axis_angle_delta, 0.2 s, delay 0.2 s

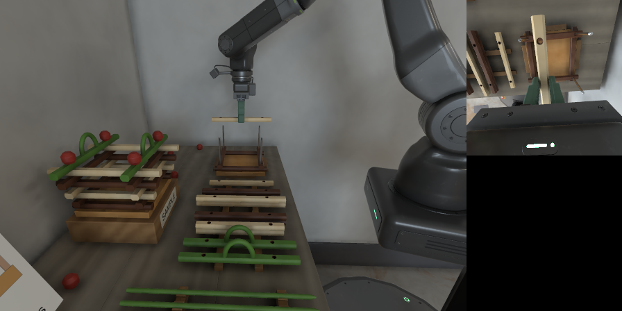R 571 -146 192, 0 0 -100, 29 -96 0, 17. Base. Camera 331 597 397, 31 -86 -40, -94 -34 -1

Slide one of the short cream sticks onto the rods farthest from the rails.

position: 2.8 -8.6 -2.0; rotation: -0.99 0.02 -0.16 0.3; gripper: 0.9
base: 0.0 0.0 0.0
